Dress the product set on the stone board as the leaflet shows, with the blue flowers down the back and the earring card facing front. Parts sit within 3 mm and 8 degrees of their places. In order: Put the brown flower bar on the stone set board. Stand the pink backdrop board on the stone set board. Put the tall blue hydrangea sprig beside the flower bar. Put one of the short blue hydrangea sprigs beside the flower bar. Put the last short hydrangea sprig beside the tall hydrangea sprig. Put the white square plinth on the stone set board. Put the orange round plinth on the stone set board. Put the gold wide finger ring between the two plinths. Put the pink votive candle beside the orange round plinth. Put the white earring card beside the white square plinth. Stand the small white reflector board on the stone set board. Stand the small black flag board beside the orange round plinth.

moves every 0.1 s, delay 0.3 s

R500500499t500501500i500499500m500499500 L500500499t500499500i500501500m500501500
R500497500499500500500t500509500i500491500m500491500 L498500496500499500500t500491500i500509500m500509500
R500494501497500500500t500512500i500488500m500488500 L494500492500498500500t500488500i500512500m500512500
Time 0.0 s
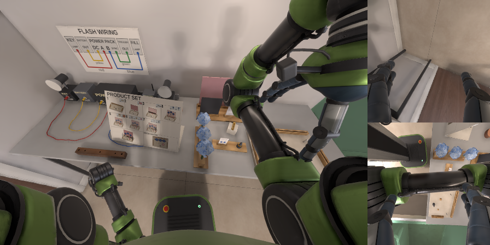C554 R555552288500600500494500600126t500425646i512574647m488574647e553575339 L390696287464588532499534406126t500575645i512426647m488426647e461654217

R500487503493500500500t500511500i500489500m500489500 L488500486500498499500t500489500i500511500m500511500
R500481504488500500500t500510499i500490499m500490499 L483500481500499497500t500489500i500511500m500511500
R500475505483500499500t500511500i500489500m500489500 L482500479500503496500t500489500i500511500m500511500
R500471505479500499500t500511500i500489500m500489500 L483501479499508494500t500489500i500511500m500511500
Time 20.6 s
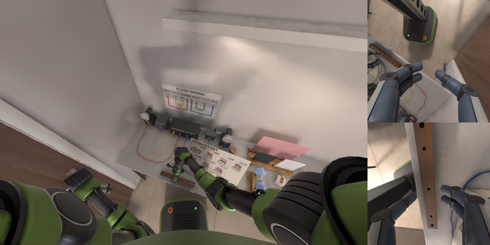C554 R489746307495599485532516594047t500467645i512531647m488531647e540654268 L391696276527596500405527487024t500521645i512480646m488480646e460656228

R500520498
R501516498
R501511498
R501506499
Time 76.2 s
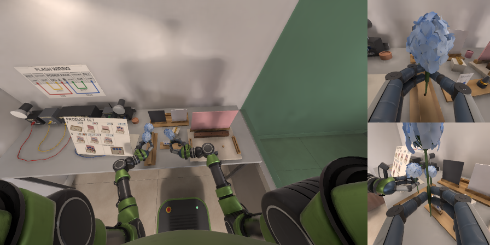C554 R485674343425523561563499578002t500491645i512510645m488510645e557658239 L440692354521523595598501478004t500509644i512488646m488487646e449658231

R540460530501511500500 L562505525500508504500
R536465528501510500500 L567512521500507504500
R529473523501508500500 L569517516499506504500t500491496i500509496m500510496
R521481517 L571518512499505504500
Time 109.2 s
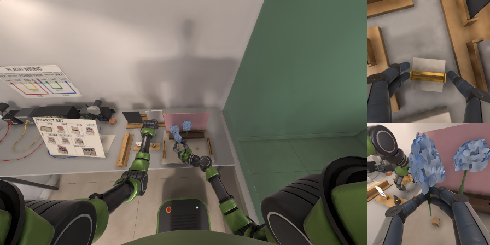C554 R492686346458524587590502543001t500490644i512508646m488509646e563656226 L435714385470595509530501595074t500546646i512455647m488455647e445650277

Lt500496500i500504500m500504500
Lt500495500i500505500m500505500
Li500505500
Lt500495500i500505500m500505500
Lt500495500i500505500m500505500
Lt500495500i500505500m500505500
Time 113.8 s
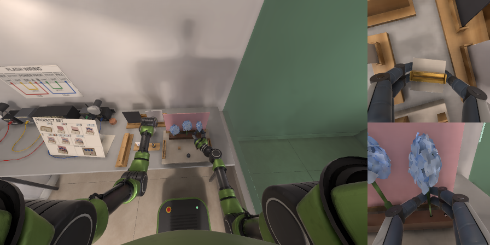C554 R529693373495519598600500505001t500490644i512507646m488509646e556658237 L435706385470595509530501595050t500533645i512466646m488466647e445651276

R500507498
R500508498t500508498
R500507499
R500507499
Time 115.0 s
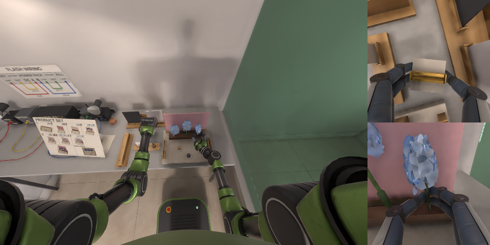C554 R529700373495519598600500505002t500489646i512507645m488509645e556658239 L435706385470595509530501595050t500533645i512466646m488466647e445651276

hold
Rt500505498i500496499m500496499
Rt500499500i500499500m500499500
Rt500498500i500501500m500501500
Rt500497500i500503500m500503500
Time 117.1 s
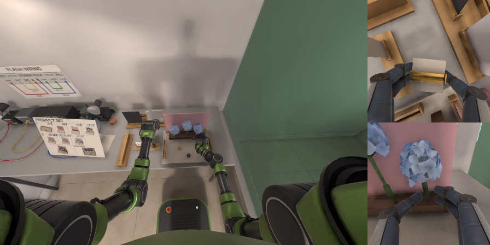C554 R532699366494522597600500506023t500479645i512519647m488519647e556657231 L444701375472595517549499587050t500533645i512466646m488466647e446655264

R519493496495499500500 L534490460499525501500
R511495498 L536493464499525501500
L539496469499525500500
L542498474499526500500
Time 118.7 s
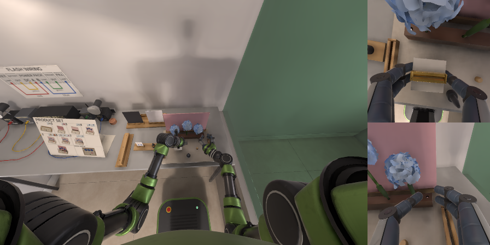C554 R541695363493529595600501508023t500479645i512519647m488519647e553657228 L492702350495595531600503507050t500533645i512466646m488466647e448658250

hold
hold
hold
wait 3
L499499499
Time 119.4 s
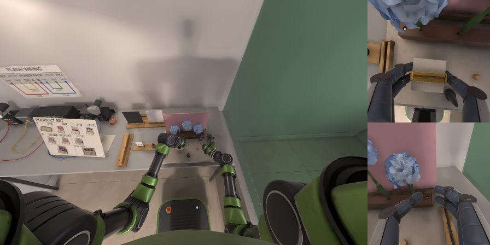C554 R541695363493529595600501508023t500479645i512519647m488519647e553657228 L493702350496595531600503505050t500533645i512466646m488466647e449658250

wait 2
L500500499
L500502499500500499500
L500504499
L500506500
L500506500500500499500
L500506500
L500506499
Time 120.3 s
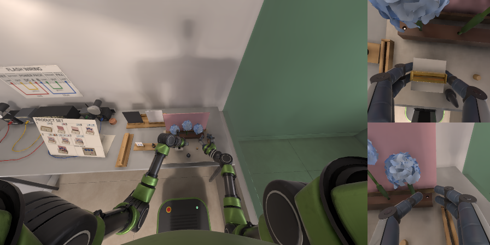C554 R541695363493529595600501508023t500479645i512519647m488519647e553657228 L493703350496595531600502505050t500533645i512466646m488466647e448658250

L500506499
L500506499
L500506499
L500506499
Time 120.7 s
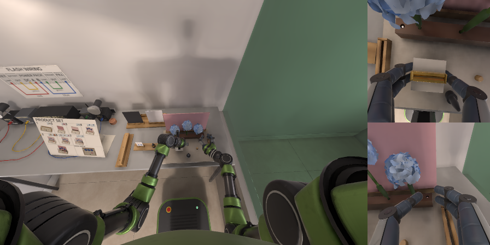C554 R541695363493529595600501508023t500479645i512519647m488519647e553657228 L493705350497595531600501505050t500533645i512466646m488466647e448658250

L500506499
L500506499
L500506499
L500505499
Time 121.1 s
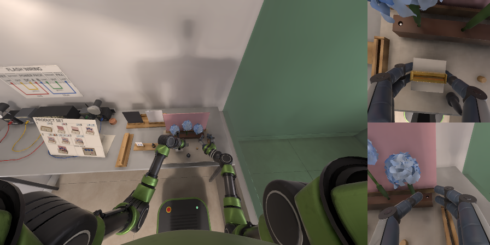C554 R541695363493529595600501508023t500479645i512519647m488519647e553657228 L493707350497595531600501505050t500533645i512466646m488466647e448658250

hold
L499503499
hold
L500499499
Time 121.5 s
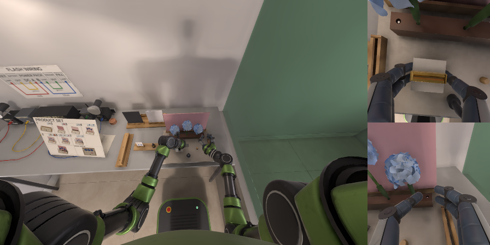C554 R541695363493529595600501508023t500479645i512519647m488519647e553657228 L493709350497595531600501505050t500533645i512466646m488466646e448658250

hold
hold
hold
hold
hold
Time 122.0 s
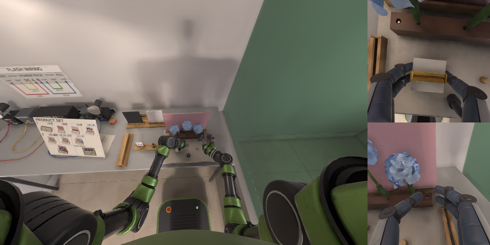C554 R541695363493529595600501508023t500479645i512519647m488519647e553657228 L493709350497595531600501505050t500533645i512466646m488466646e448658250

Rt500497500i500504500m500504500 L499500499t500485497i500513497m500514497
Rt500488500i500512500m500512500 Lt500494499i500505499m500505499
Rt500480500i500520500m500520500 Lt500501500i500499500m500499500
Rt500478500i500522500m500522500 Lt500502500i500498500m500498500
Rt500485500 Lt500503500i500497500m500497500
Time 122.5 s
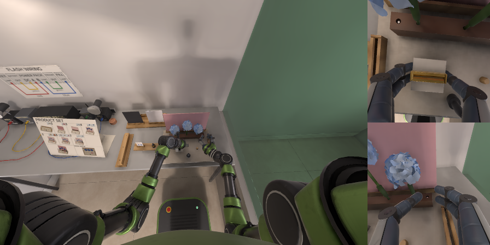C554 R541695363493529595600501508031t500475645i512523647m488523647e553657228 L493709350497595531600501505051t500534645i512466646m488466646e448658250

Lt500503500i500496500m500496500
Lt500507500i500494500m500494500
hold
hold
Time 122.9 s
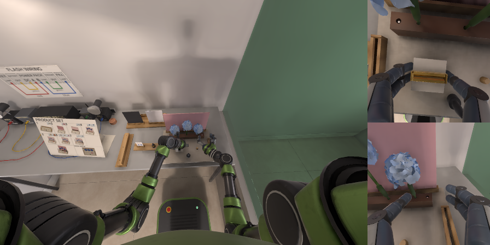C554 R541695363493529595600501508072t500455645i512544647m488544647e553657228 L493709350497595531600501505057t500537645i512463646m488463646e448658250

hold
L500499499
R500496496498499500500 L500497498
R500491492496497500500 L500493497
R498481487492495500500 L500486495
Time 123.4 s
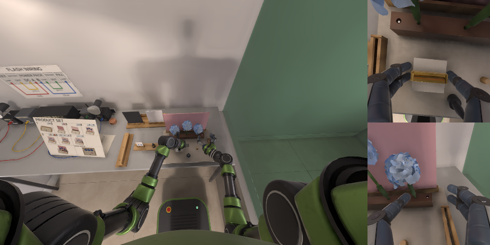C554 R541695363493529595600501508074t500454645i512545647m488545647e553657228 L493709350497595531600501505067t500543645i512458646m488458646e448658250

R497471482489493500500 L500480493
R493459478485492499500 L497471492
R490450473481491498500 L493463492502500500500
R487443470480492496500 L485455494503501499500
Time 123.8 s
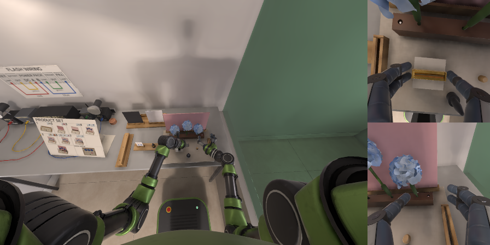C554 R540691360488535593599501512074t500454645i512545647m488545647e552656226 L493706349497595531600501505068t500543645i512458646m488458646e448658249

R485440468481493495500 L477450496504502499500
R484445468484495494500 L467445500505502498500
R485452470487496494500 L459443502506502498500
R489464476490497494500 L453442503506502498500
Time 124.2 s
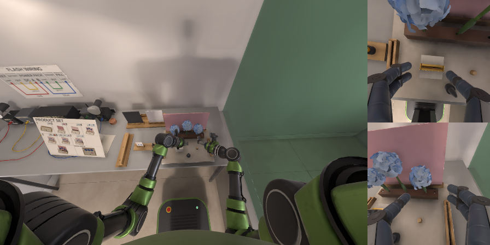C554 R537675351482553583598502521074t500454645i512545647m488545647e552656224 L489693347498594534600500504068t500543645i512458646m488458646e447658247

R492475482493498496500 L450442502506502499500
R496485489 L450441503506502499500
L451440503506501499500
L455440505506500500500
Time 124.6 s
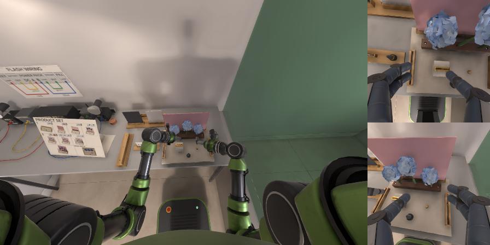C554 R533663343483564575597498524074t500454645i512545647m488545647e553656225 L476676348501592540600498502068t500543645i512458646m488458646e446658247

L459441506506499501500
L465446507506498502500
L471453506505498502500
L480465504504498502500
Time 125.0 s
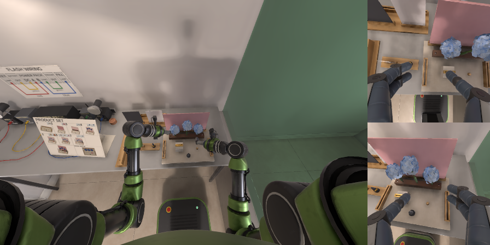C554 R532661342483566574597498524074t500454645i512545647m488545647e554656225 L460655350502589546600497501068t500543645i512458646m488458646e444657253

L487475503
L493485501502499502500
hold
hold
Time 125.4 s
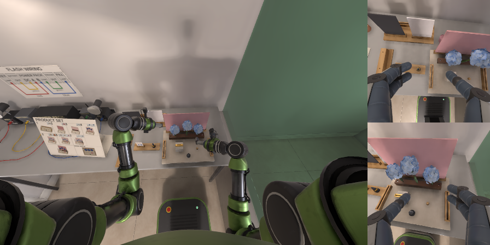C554 R532661342483566574597498524074t500454645i512545647m488545647e554656225 L454645352500587550600498503068t500543645i512458646m488458646e443656261

L500498499500500500500
L500499499
hold
hold
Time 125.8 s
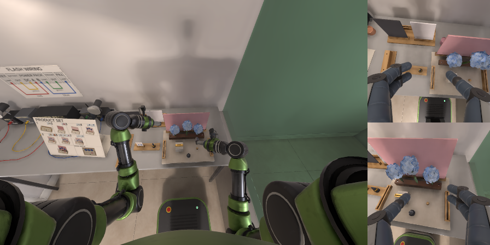C554 R532661342483566574597498524074t500454645i512545647m488545647e554656225 L453643352499586551600499503068t500543645i512458646m488458646e443655262

B501503500
B503509500
B506518500
R497500500500500499500 B509526500
B512533500
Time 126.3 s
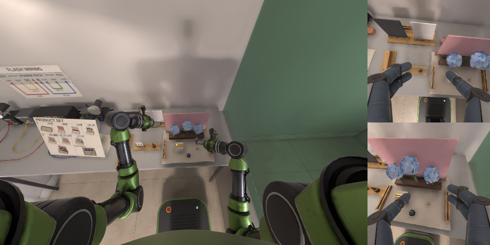C554 R532661342482565574597499524074t500454645i512545647m488545647e552656225 L453643352499586551600499503068t500543645i512458646m488458646e441655262

B515539500
B517546500
R500499499 B519551500
B520556500
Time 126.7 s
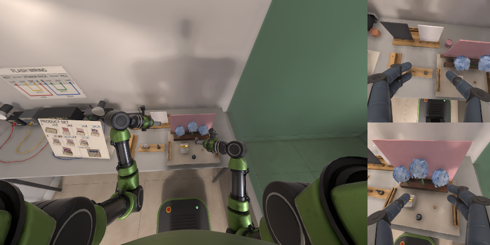C554 R532661342483566574597498525074t500454645i512545647m488545647e553656225 L453643352499586551600499503068t500543645i512458646m488458646e442655263

B522561500
B523565500
B525567500
B525569500
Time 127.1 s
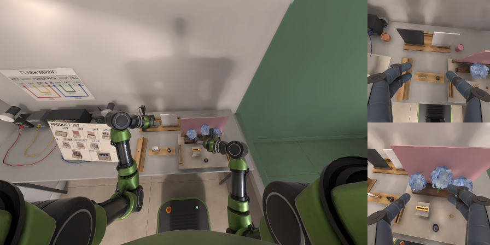C554 R532661342483566573597498524074t500454645i512545647m488545647e553656225 L453643352499586551600499503068t500543645i512458646m488458646e442655262

B526571500
B526571500
B526570500
B524568500
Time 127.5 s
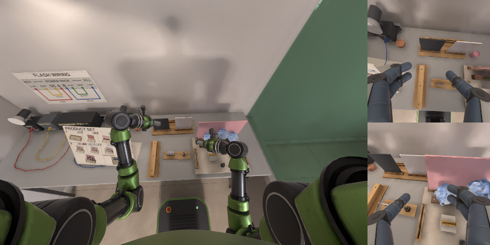C554 R532661342483566573597498524074t500454645i512545647m488545647e554656225 L453643352499586551600499503068t500543645i512458646m488458646e442655262

B523566500
B523563500
B522559500
B520554500
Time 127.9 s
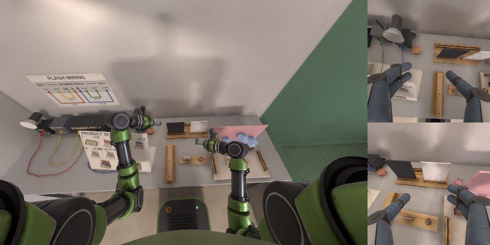C554 R533661342483566573597498524074t500454645i512545647m488545647e554656225 L454643352499586551600499503068t500543645i512458646m488458646e443655262

B517549501
B515543500
B513536500
B511529500
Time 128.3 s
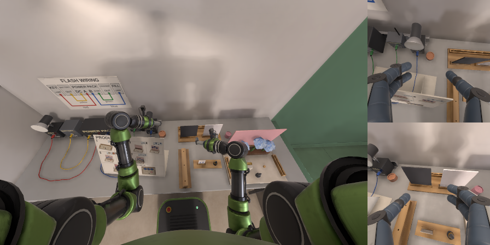C554 R533661341483566573597498524074t500454645i512545647m488545647e555656224 L454643352499586551600499503068t500543645i512458646m488458646e443655262

B508521500
B505514500
hold
hold
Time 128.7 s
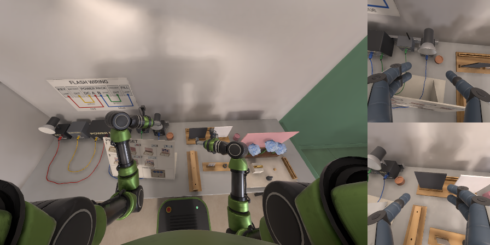C554 R533661342483566573597497524074t500454645i512545647m488545647e555656225 L454643352499586551600499503068t500543645i512458646m488458646e444655262

hold
R497504501499500500500 B500500500
R490510504498499500500
R480519508495498499500
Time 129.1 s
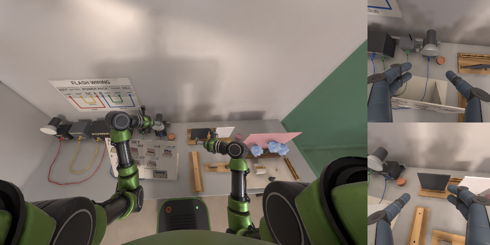C554 R533661342483566574597498524074t500454645i512545647m488545647e554656225 L454643352499586551600499503068t500543645i512458646m488458646e442655262

R471528511493497499500
R461536515491497499500
R454541518489496498500
R448544521488496498500
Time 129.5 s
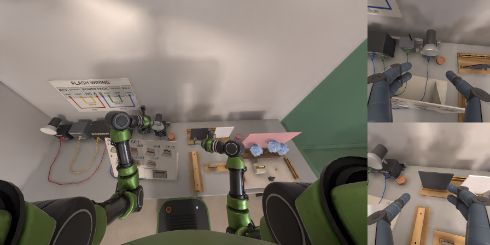C554 R528666344482569570597498526074t500454645i512545647m488545647e555657228 L454643352499586551600499503068t500543645i512458646m488458646e443655262

R445544523487497497500
R444544525487497497500
R444543527487498497500
R444541530487499496500
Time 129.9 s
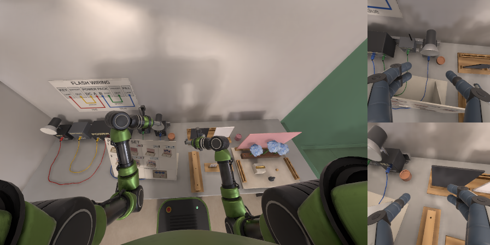C554 R513679350482577561596499529074t500454645i512545647m488545647e556658239 L453643352499586551600499503068t500543645i512458646m488458646e442655262

R445540533486499496500
R446537535486500496500
R449534535487500496500
R455529532488500497500
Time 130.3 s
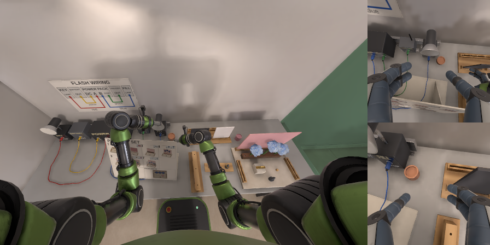C554 R496693359485586549595499531074t500454645i512545647m488545647e551657257 L453643352499586551600499503068t500543645i512458646m488458646e443655262

R462524528490500497500
R473516521493500498500
R481510514495500499500
hold
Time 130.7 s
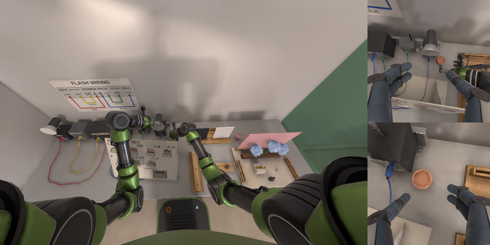C554 R481704369488592537595500531074t500454645i512545647m488545647e541652275 L454643352499586551600499503068t500543645i512458646m488458646e443655262

hold
R499500500
hold
hold
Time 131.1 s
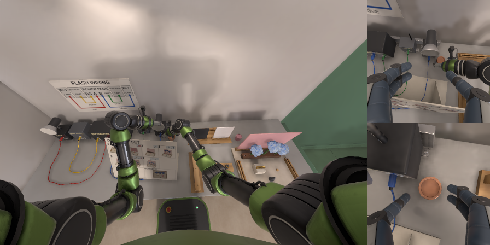C554 R477706373489594533595500531074t500454645i512545647m488545647e537649282 L454643352499586551600499503068t500543645i512458646m488458646e443655262

hold
R501502500
R501506501
R501512503500501499500
R501517505
R500520506
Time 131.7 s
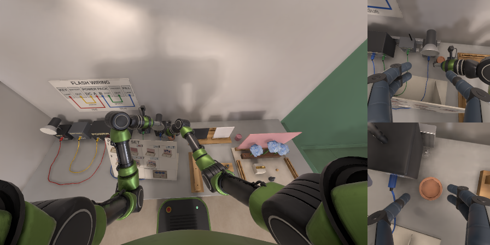C554 R477707373489594533595500531074t500454645i512545647m488545647e537649282 L454643352499586551600499503068t500543645i512458646m488458646e443655262

R500520506
R500517505
R500511503
R500506502
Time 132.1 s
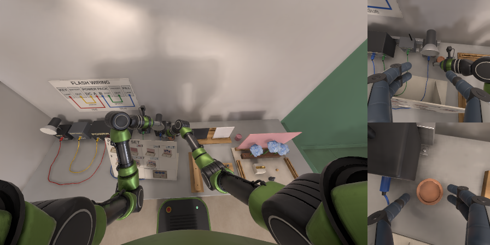C554 R476713375490594533595499530074t500454645i512545647m488545647e536647285 L454643352499586551600499503068t500543645i512458646m488458646e443655262

hold
hold
hold
hold
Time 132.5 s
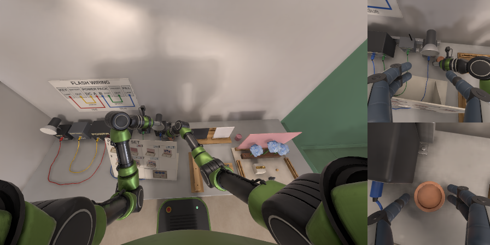C554 R476716376490594533595499530074t500454645i512545647m488545647e535646286 L454643352499586551600499503068t500543645i512458646m488458646e443655262

Rt500505500i500495500m500495500 Lt500491500i500509500m500508500
Lt500488500i500512500m500512500
Rt500505500i500495500 Lt500488500i500512500m500512500
Rt500505500i500495500m500495500 Lt500499500i500501500m500501500
Rt500505500i500495500m500495500 Lt500494499i500504499m500504499
Rt500505500i500495500m500495500 Lt500497500i500503500m500503500
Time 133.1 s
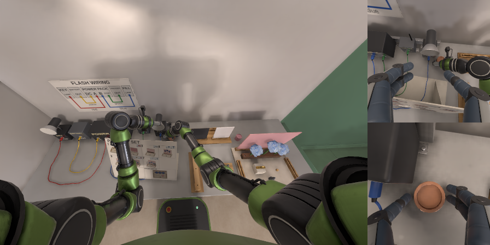C554 R476716376490594533595499530066t500458645i512541647m488541647e535646287 L454643352499586551600499503051t500534645i512467646m488466647e443655262

Rt500505500i500495500m500495500 Lt500496500i500504500m500505500
Rt500505500i500495500m500495500 Lt500498501i500504501m500504501
Rt500501500i500499500m500499500 Lt500493499i500505499m500505499
Rt500507499i500495499m500494499 Lt500499500i500502500m500502500
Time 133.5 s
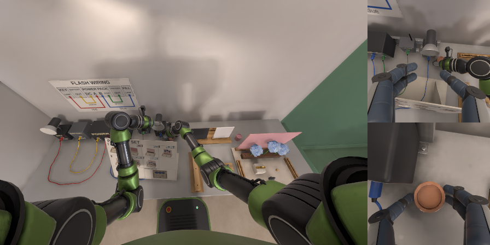C554 R476716376490594533595499530056t500463645i512536647m488536647e535646287 L454643352499586551600499503041t500529645i512471646m488471646e443655262

Rt500515497i500489498m500488498
Rt500521494i500484496m500484496
R500498499i500485497
R501495499t500520495i500483497m500483497
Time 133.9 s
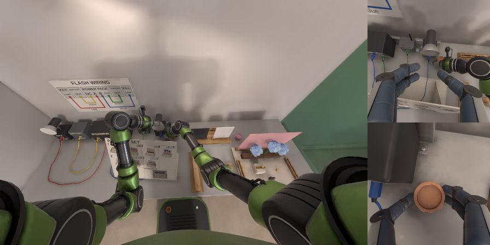C554 R476716376490594533595499530051t500466645i512534647m488534647e535646287 L454643352499586551600499503034t500526645i512475646m488475646e443655262

R501490498m500482496
R502483498
R505474496
R509464493
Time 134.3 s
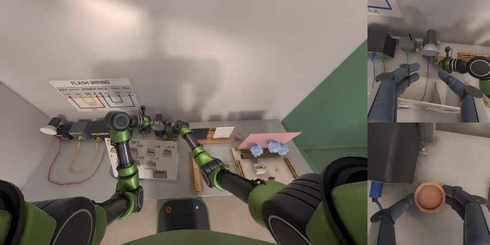C554 R476715376490594533595499530050t500467645i512534647m488534647e535646286 L454643352499586551600499503036t500527645i512474646m488474646e443655261

R515455489
R520449485
R525445482500500501500
R528443478500501501500
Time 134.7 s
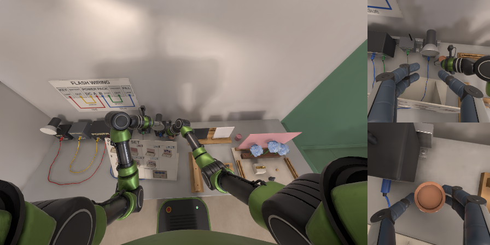C554 R478706374490594533595500530050t500467645i512534647m488534647e537648283 L454643352499586551600499503036t500527645i512474646m488474646e443655261

R529443475501502501500
R530445472501503500500
R529451471501503500500
R527458472501504500500
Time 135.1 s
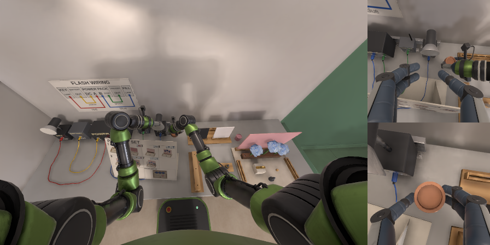C554 R487687368489594534596501529050t500467645i512534647m488534647e542652276 L454643352499586551600499503036t500527645i512474646m488474646e443655262

R523468476
R517478481501503500500
R511487487
R506493493
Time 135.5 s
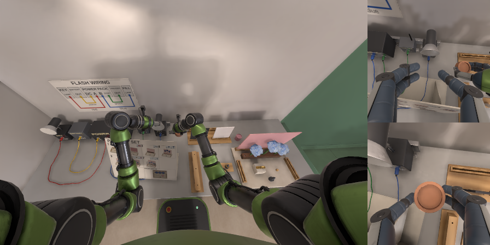C554 R494675361490593535597500526050t500467645i512534647m488534647e546654270 L453643352499586551600499503036t500527645i512474646m488474646e443655262

hold
hold
hold
hold
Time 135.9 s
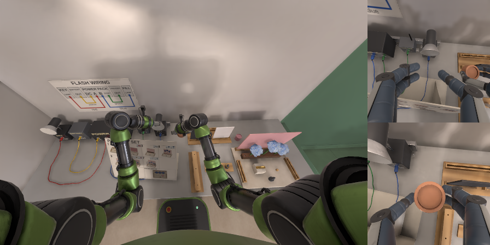C554 R497672358491593536597500524050t500467645i512534647m488534647e547655268 L453643352499586551600499503036t500527645i512474646m488474646e443655262

B498497500
B496491500
B492483500
B489476499
B485469499
B482462499
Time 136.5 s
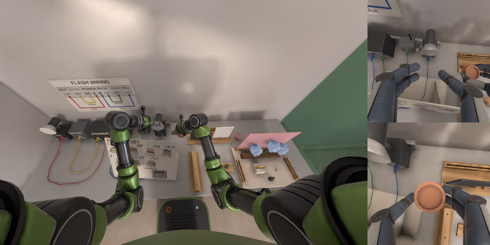C554 R498672357491593536597500524050t500467645i512534647m488534647e549655267 L454643352500586551600499503036t500527645i512474646m488474646e445655261

B479456499
B476451499
B474447499
B472442498
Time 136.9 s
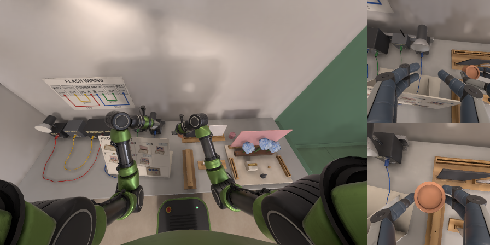C554 R498672357491593536597500524050t500467645i512534647m488534647e550655266 L454643352499586551600499503036t500527645i512474646m488474646e446655260

B471439498
B470436498
B469434499
B468432498
